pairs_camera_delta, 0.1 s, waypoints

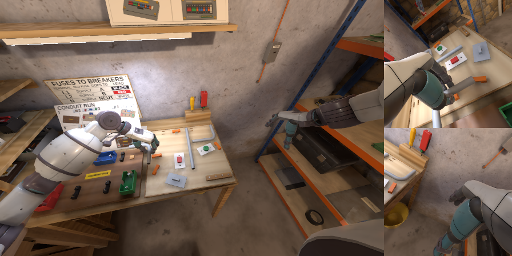R 417 30 623, 0 71 71, -14 -70 70, 119, tips 21 -14 152, 30 130 154, 6 130 155. L -232 121 695, 0 70 71, -98 14 -13, 13, tips 21 -39 153, 34 -73 155, 10 -73 155. Base. Head -8 45. Camera 1526, 0 -71 -71

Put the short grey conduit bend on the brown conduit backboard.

R: position x=+0 y=+0 z=+0 rotation rx=-0.1 ry=+0.1 rz=-0.1 | L: position x=-29 y=+9 z=-12 rotation rx=-0.4 ry=-0.5 rz=-0.1 grip=-13 thumb thumb_x=+3 thumb_y=-31 thumb_z=-12 index index_x=-2 index_y=+16 index_z=-6 middle middle_x=-1 middle_y=+14 middle_z=-7 | base forward=+0 left=+0 turn_left=+0.0
